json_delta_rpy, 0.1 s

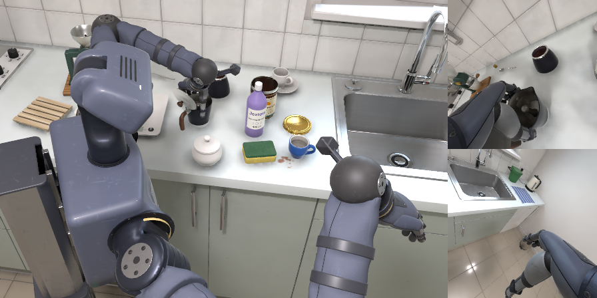R 449 -328 309, 0 0 -100, 100 0 0, 96, tips 15 -12 123, 21 106 124, 4 106 125, -13 107 122, -28 104 102. L 380 422 72, 0 0 -100, 0 -100 0, 77, tips 16 -3 125, 21 -98 126, 4 -92 126, -12 -90 122, -28 -92 108. Base. Camera 4 -655 948, 30 67 -68, 93 -37 3

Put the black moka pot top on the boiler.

{"left": {"position": {"x": 8.8, "y": 6.7, "z": 13.3}, "rotation": {"roll": -0.1, "pitch": 0.0, "yaw": 1.4}, "grip": 0.64}}
